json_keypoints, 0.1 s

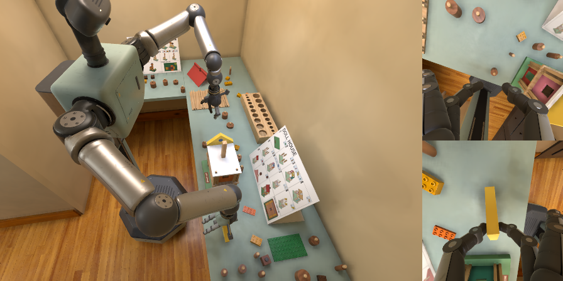R 543 -304 78, 0 0 -100, -95 -30 0, 13, tips 0 -16 144, 23 95 135, 0 15 146, -23 92 138. L 439 233 253, 0 0 -100, 54 -84 0, 33, tips 0 26 145, 23 -101 131, 0 -24 147, -23 -102 129. Base. Camera 489 -596 1035, -4 63 -78, 100 9 2
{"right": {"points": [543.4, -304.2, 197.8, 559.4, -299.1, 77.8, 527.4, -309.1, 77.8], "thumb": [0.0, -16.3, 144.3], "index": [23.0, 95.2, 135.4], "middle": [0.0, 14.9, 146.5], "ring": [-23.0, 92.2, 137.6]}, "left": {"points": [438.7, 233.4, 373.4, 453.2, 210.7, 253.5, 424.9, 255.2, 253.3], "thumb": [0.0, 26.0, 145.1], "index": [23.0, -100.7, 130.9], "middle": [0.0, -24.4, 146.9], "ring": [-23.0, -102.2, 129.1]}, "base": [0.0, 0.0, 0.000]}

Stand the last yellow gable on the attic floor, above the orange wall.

{"right": {"points": [543.6, -303.7, 246.9, 552.8, -300.7, 126.9, 533.7, -306.6, 127.0], "thumb": [0.0, 3.3, 134.9], "index": [23.0, 88.2, 140.4], "middle": [0.0, -15.3, 129.8], "ring": [-23.0, 86.4, 141.4]}, "left": {"points": [438.1, 233.6, 373.6, 452.7, 210.9, 253.7, 424.4, 255.3, 253.4], "thumb": [0.0, 25.9, 145.2], "index": [23.0, -102.7, 129.0], "middle": [0.0, -24.1, 146.2], "ring": [-23.0, -103.1, 128.8]}}
